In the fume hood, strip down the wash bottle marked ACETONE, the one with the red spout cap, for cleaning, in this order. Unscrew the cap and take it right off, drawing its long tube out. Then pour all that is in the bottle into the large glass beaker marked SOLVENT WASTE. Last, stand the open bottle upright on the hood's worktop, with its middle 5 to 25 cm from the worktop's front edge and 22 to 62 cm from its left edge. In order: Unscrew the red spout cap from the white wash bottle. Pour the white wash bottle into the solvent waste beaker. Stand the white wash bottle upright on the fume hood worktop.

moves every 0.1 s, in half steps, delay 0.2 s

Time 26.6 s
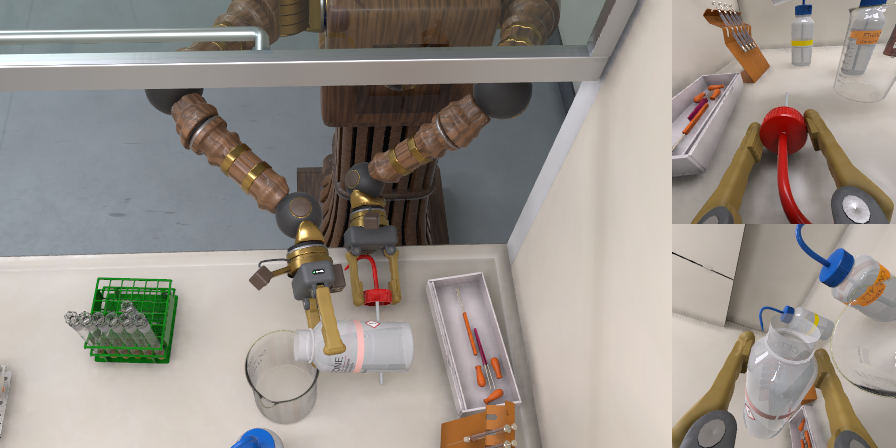C561 R506754337521517404480597513070e443733448 L528798378510525404403480485049e575731448

hold
L502498504
hold
hold
hold
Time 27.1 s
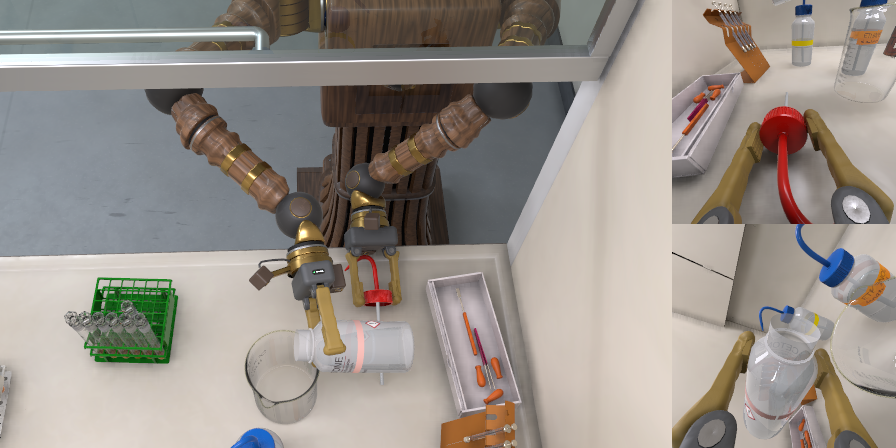C561 R506754337521517404480597513070e443733448 L528798378510525404403480485049e575731448

R489498501503502487500 L500498503500500500523
R480496499505504475500
R478496498507506467500
R486496498508508462500
R496496502507508464500
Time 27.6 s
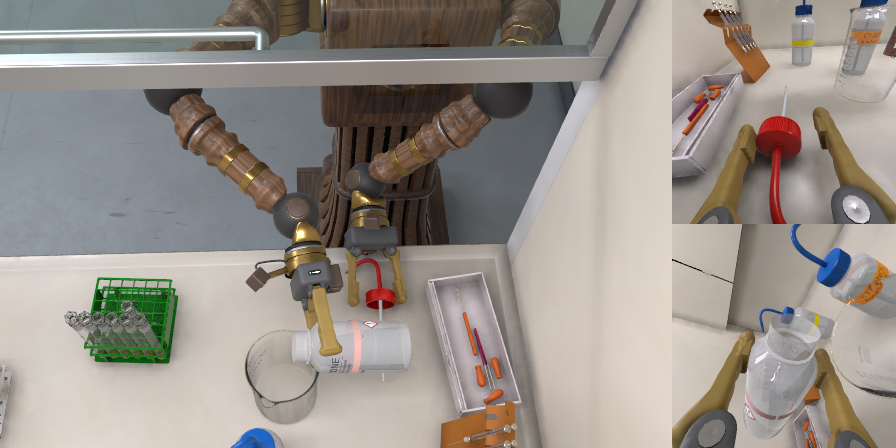C561 R505754336521517404487598515070e442733449 L528798377510525404403480485072e575731448

R502500501507508467500 L501494506
R503500503507506470500 L501480508
R502502501506504471500 L498460514
R503504503506504471500 L498434524
R500506503506504471500 L498416540e517454511
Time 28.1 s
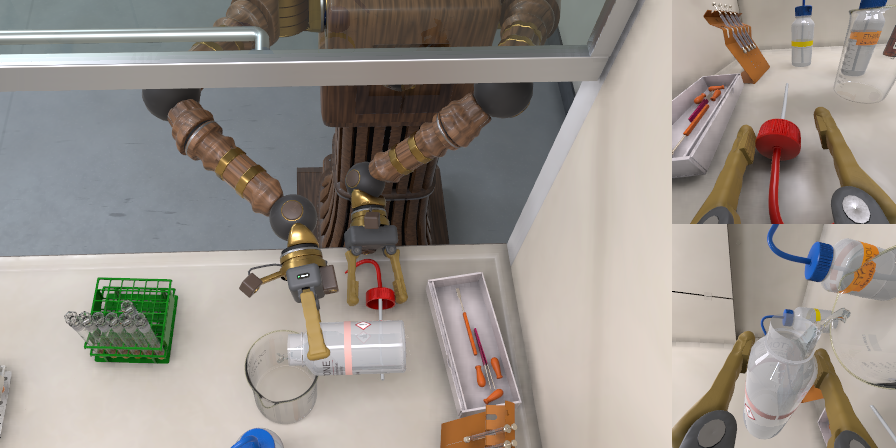C561 R504754336521517404509598520070e441737448 L528797378510525404403480485072e575731448

R500506503506506471500 L495412559e516448516
R499508502506506471500 L494418576e514450517
R497506500506506468500 L492432582e509458518
R494506501508506465500 L493444580e504466517
R489502501509508458500 L495458569e501480511
